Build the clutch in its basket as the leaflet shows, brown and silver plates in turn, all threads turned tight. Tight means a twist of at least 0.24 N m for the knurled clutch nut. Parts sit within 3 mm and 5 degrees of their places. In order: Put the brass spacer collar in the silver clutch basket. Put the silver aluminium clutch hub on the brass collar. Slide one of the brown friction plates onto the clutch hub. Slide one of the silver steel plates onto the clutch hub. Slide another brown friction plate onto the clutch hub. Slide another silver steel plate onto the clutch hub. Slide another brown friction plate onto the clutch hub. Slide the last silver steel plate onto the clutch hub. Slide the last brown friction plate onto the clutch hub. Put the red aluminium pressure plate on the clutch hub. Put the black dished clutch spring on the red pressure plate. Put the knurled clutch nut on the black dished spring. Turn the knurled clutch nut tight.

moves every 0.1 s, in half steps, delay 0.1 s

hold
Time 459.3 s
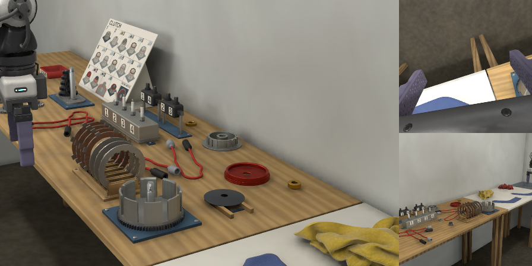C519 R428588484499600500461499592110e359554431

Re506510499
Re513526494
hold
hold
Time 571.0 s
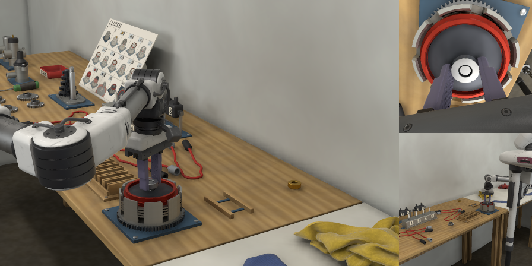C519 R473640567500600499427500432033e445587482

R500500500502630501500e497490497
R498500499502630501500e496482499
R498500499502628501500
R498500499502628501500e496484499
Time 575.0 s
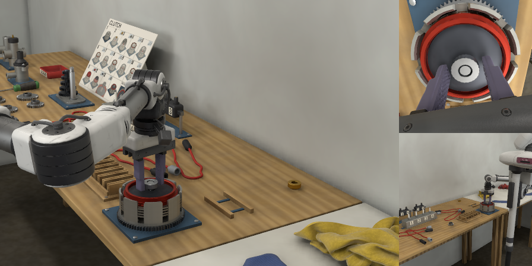C519 R473640568500600500440500420043e444588482

R498502499498370499500
R500500500498372499500e502504501
R500500500499372497500
R500500500499372497500e502502501
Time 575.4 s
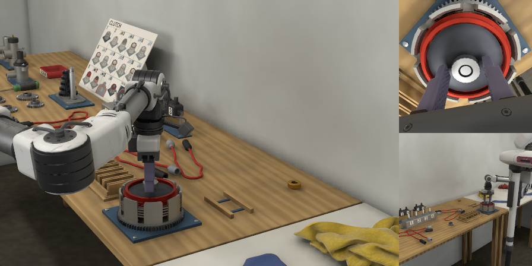C519 R473640567500600500525500403043e445590482

R500500500500380500483
R500500500500420500500
R502498501500466500500
R500498500
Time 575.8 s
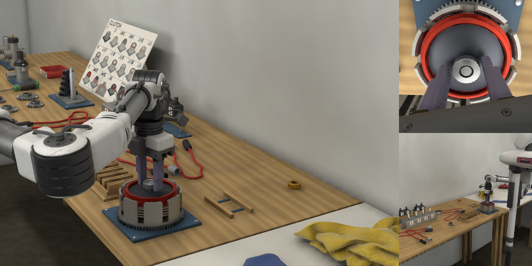C519 R473640567500600500574500433033e445592482

hold
hold
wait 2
R499498502500550500500e501492498
R499498502502600501500
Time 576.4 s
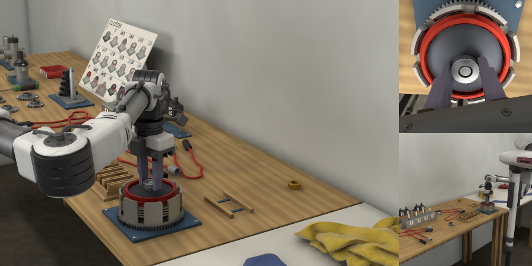C519 R473640567500600500567500426033e445591482

R499498502502628501500e500488500
R499498502502630501500
R499498502502630501500
R499498502502628501500
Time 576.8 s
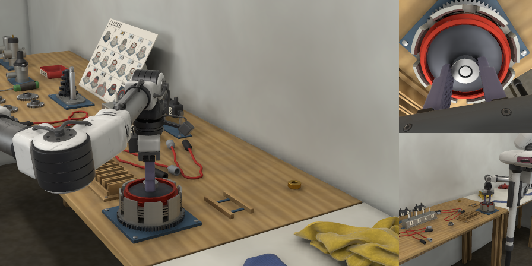C519 R473640567500600500484500401033e445590482

R499498502502628501500e497476497
R497498501502628501500
R497498501502630501500
R497498501502628501500e497488497
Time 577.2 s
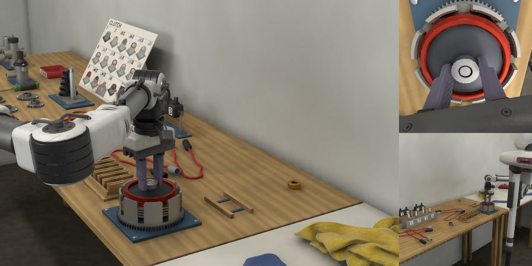C519 R473640567500600499413500451033e444587482

R497498501502628501500
R497498501502628501500e496480499
R497498501502630501500
R497498501502630501500
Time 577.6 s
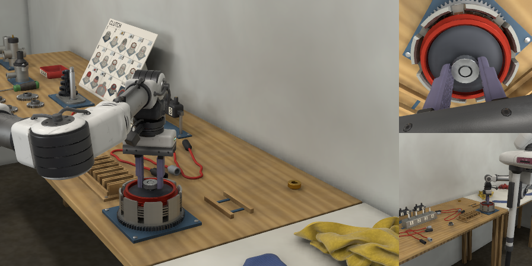C519 R473640567500600500407500537033e444583482

R497498501502628501500e498486499
R497500501502628501500
R497500501502628501500e496478499
R496500500502630501500
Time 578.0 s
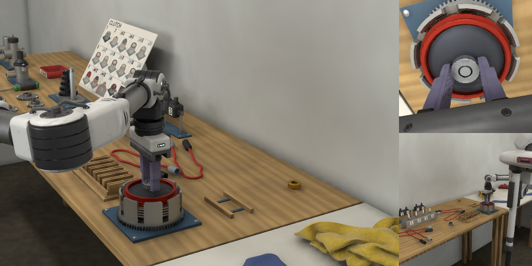C519 R474640567500600500471501596033e444580482

R496500500501630503500e497480501
R496500500503628503500
R497500501502628501500e496476500
R499500502502628501500
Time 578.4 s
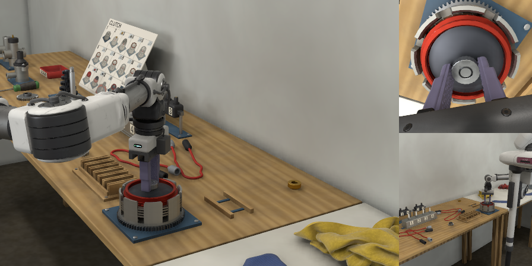C519 R473640567500600500556500583032e443576482

R497500501502630501500e495472502
R497500501502622501511
R497500501502580501500
hold
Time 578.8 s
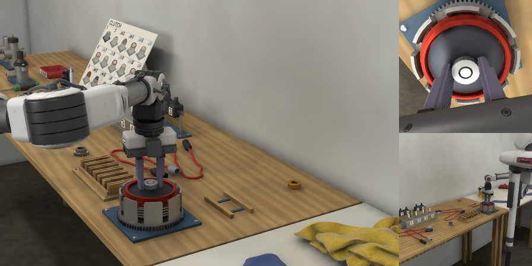C519 R473641567500600500598500519032e443572483

hold
R500498500500500500500
hold
R501500498500492500500
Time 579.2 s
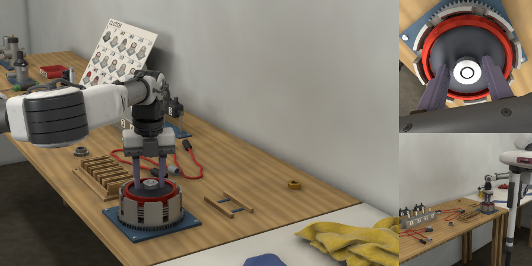C519 R473640568500600500599500517043e443572483

R501500498500450500500
R500500500501404498500e501520496
R500500500501378498500
R500502500498372499500e504520500
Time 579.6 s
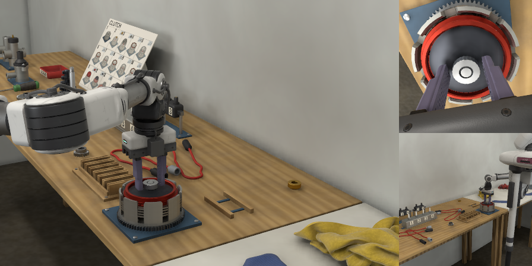C519 R473640568500600501576500565043e443575482

R500502500498370499500
R500500500498370499500e503516499
R500500500500372500500
R500500500498372499500e503516499
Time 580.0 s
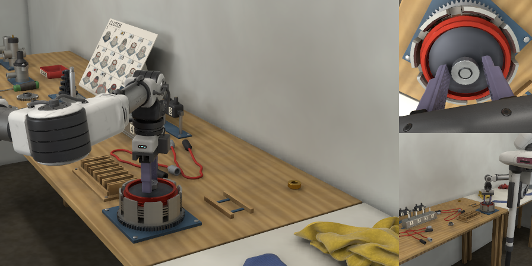C519 R473640567500600500496500600043e443579482

R500500500498372499500
R500500500498372499500e503516499
R500500500500372500500
R500500500500370500500e501514498
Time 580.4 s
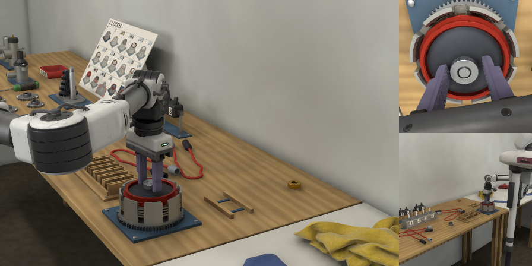C519 R473641568500600500420500560043e444583482

R500500500500370500500
R500500500499372497500e500506500
R500500500499372497500
R501500498498372499500
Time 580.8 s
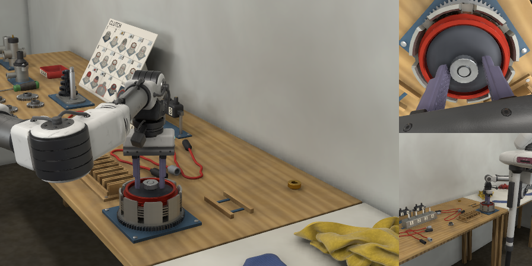C519 R473641568500600500403500474043e444586482

R500500500498372499500e502512501
R502502501498372499500
R500500500500370500500e500506500
R500500500500370500500
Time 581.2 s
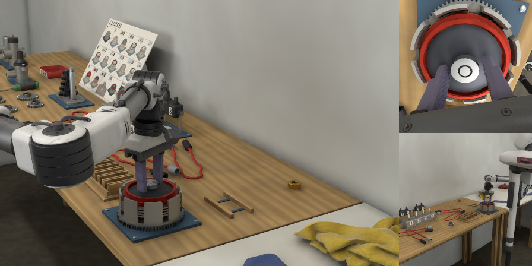C519 R473641568499600500459500409043e444588482

R500500500501372498500
R500500500499372497500e502514501
R500500500498372499500
R500500500498380499483e502502501
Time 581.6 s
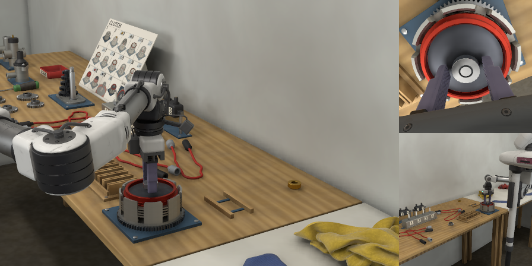C519 R473641567500600500546500411043e445591482

R500500500500420500500
R500498500
R500498500500494500500
hold
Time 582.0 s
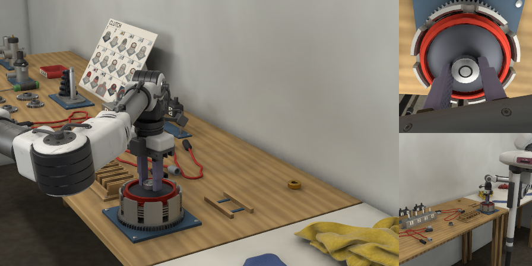C519 R473641567500600500574500433033e445591482

hold
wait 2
R499500502500550500500
R499500502502600501500e498494499
R499500502502628501500
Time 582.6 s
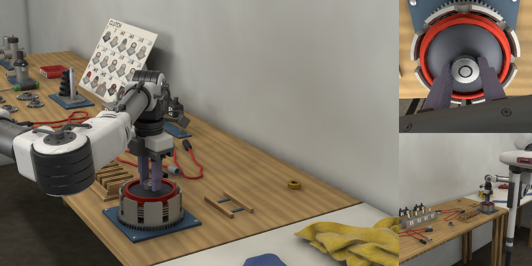C519 R473641567500600500549500413033e445591482

R499500502502628501500e500488500
R499500502502628501500
R499500502502628501500e498486499
R499500502502630501500
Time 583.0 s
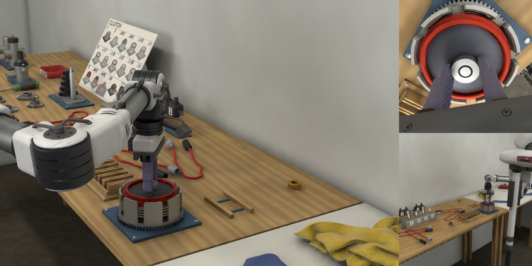C519 R473641567500600499463500407033e445588482

R499500502502630501500e497484497
R497500501502628501500
R497500501502628501500
R498500499502628501500e497490497
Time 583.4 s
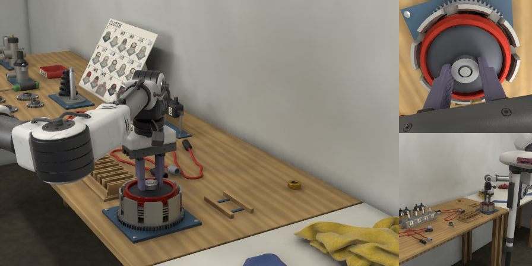C519 R473641568500600499404500471033e444586482

R498500499502630501500
R498500499502630501500e496480499
R498500499502628501500
R497500501502628501500e496480499
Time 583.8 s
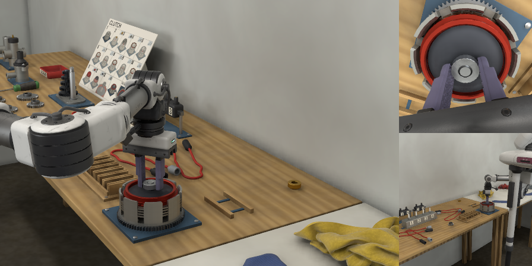C519 R473641568500600500417500556033e444583482

R496500500501628503500
R496500500501630503500e499484502
R496500500501630503500
R497500501502628501500e497482501
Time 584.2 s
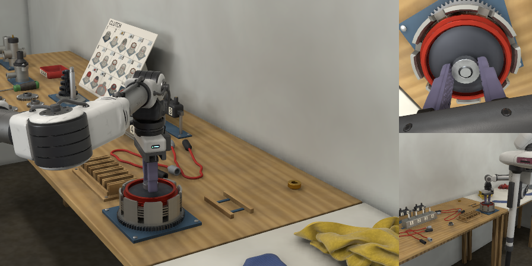C519 R473641567500600499482501598032e444580482

R497500501502628501500e496476500
R497500501502628501500
R497500501502630501500e496478500
R497500501504630501500
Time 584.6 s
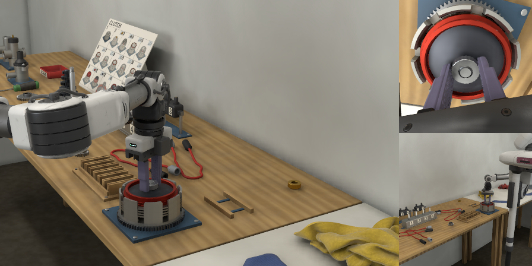C519 R473641567500600499573501568032e443575483

R497500501502620501511e494480498
R497500501502578501500
R497500501502534501500
hold
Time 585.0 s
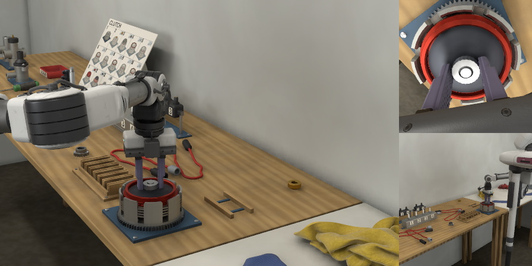C519 R473641568499600500598501517043e443572483

R500500500501492498500
R500500500501450498500
R500500500498408499500e503512499
R500500500498382499500
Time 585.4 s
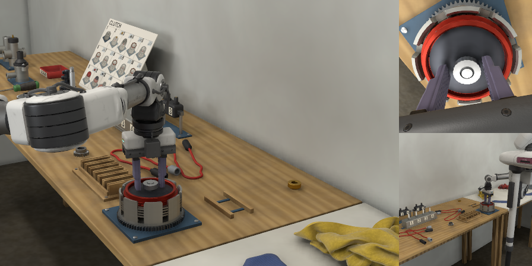C519 R473641568500600500589500547043e443574482

R500500500498378499500e504520500
R500500500500376500500
R501500498500376500500e501516498
R501500498500376500500
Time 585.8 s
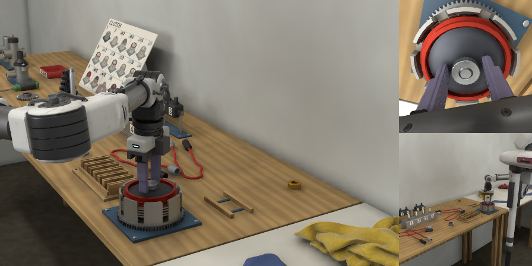C519 R473641567500600500523500597043e443578482

R500500500498376499500
R499500502498376499500e506518502
R500500500498376499500
R500500500500378500500e501514498
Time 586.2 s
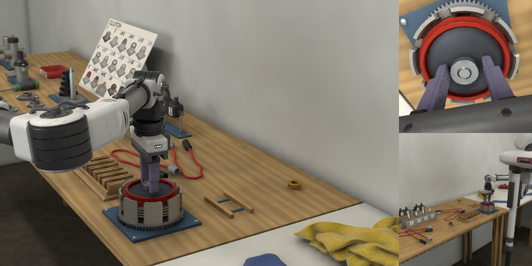C519 R473641568500600500441500581043e444582482

R500502500500378500500
R502500501501376498500e500510500
R502500501499376497500
R500500500498376499500
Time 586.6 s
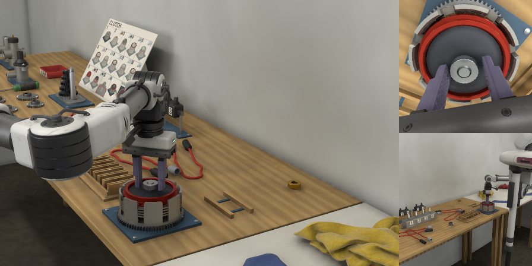C519 R473641568500600500400500508043e444585482

R498500499498376499500e502514501
R501500498500376500500
R500500500500376500500e500504500
R500502500498376499500
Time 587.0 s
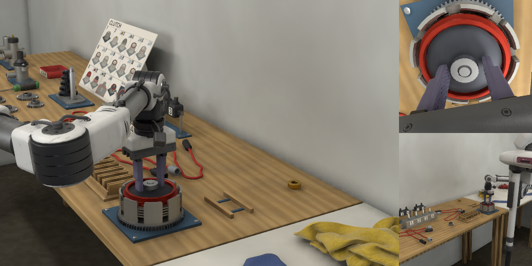C519 R473641568499600500429500430043e444588482

R500500500499376497500
R500500500501376498500e500514500
R500500500500378500500
R500500500498378499500e504504500
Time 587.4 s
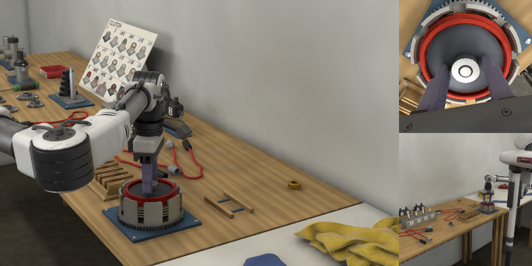C519 R473641567500600500507500400043e444590482

R500502500498384499483
R500498500501424498500
R500496500500468500500
R500498500500494500500
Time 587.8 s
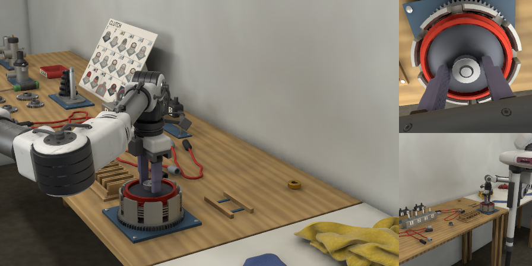C519 R473641567500600500558500419043e444591482

hold
hold
hold
hold
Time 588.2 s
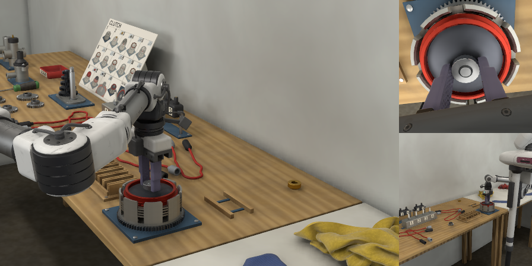C519 R473641567500600500559500419033e445591482

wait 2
R499500502500546500500e500490500
R499500502502590501500
R499500502502614501500e500490500
R499500502502616501500
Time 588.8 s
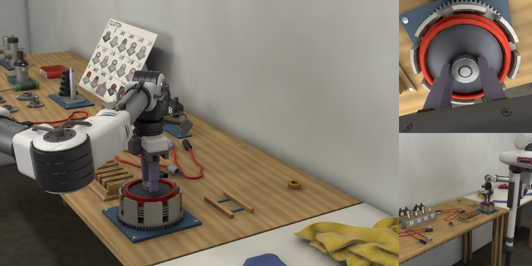C519 R473641567500600500523500403033e444590482

R499500502502618501500e498486499
R499500502502618501500
R499500502502616501500
R499500502502616501500e500492500
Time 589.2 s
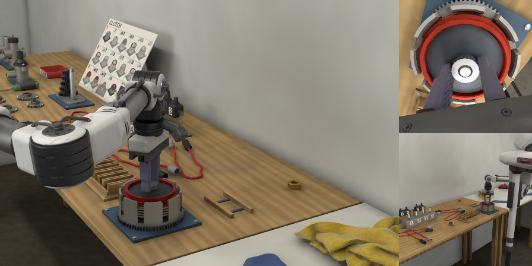C519 R473641567500600500445500416033e444588482

R497500501502616501500
R497500501502616501500e498486499
R498500499502616501500
R497500501502618501500e496482499
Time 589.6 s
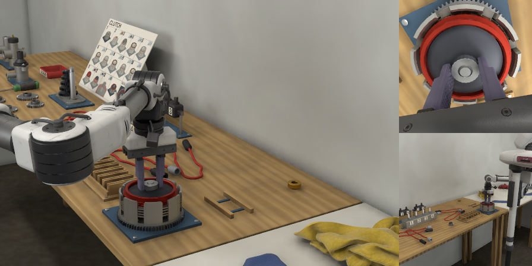C519 R473641567500600500402500481033e444585482

R497500501502618501500
R497500501501616503500
R497500501501616503500e500488500
R497500501501614503500
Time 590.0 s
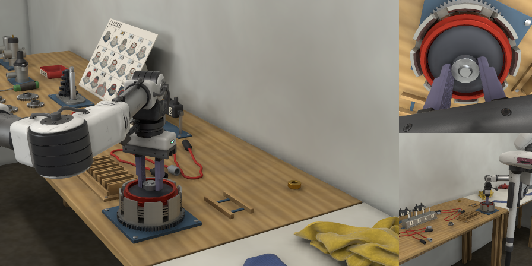C519 R473641567500600500419500558033e444583482

R497502501502608501500e496480499
R497502501502598501500
R497502501502584501500
R497500501501572503500
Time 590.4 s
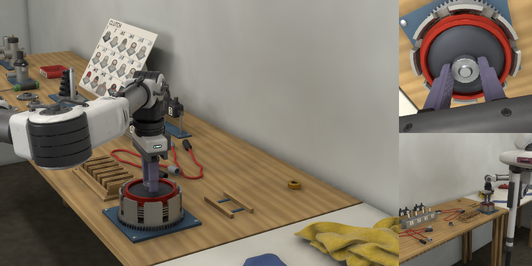C519 R473641567501600500478501598032e444580482

R497500501502560501500e498492499
R497500501502550501500
R497500501502530501500
hold
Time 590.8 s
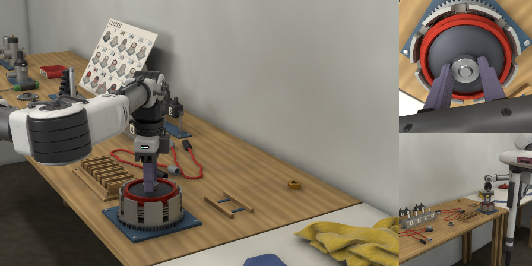C519 R473641567500600499517501598032e444578482

hold
R497500501502508501500
R497500501502516501500
R497500501502520501500
